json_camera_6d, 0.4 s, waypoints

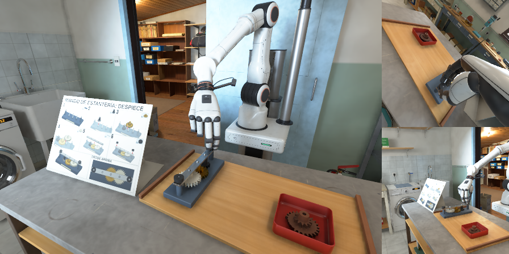R 78 59 740, 3 92 38, -5 38 -92, 21, tips 21 46 176, 34 88 177, 9 88 177, -14 58 82, -30 58 74. Base. Camera 1306, -2 -92 -38
{"arm": {"position": [0.078, 0.059, 0.740], "rotation": [0.998, -0.008, -0.057, -0.049, 0.383, -0.922], "gripper": 0.021, "thumb": [0.021, 0.046, 0.176], "index": [0.034, 0.088, 0.177], "middle": [0.009, 0.088, 0.177], "ring": [-0.014, 0.058, 0.082], "little": [-0.030, 0.058, 0.074]}, "base": [0.000, 0.000, 0.000]}

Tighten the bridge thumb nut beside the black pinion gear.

{"arm": {"position": [0.079, 0.059, 0.740], "rotation": [0.911, 0.146, -0.386, -0.412, 0.352, -0.840], "gripper": 0.006, "thumb": [0.023, 0.053, 0.174], "index": [0.033, 0.083, 0.176], "middle": [0.009, 0.084, 0.176], "ring": [-0.014, 0.060, 0.080], "little": [-0.030, 0.059, 0.072]}, "base": [0.000, 0.000, 0.000]}
